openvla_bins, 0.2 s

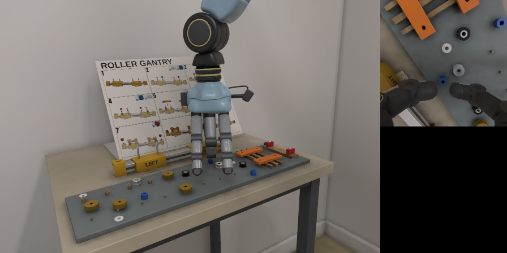R 51 65 669, 5 97 25, -5 25 -97, 15, tips 0 -21 158, 30 124 157, 0 18 160, -30 124 157. Camera 272, -5 -97 -26

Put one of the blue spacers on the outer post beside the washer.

128 135 130 128 128 128 26 128 128 128 128 128 128 128 128 128 128 128 128
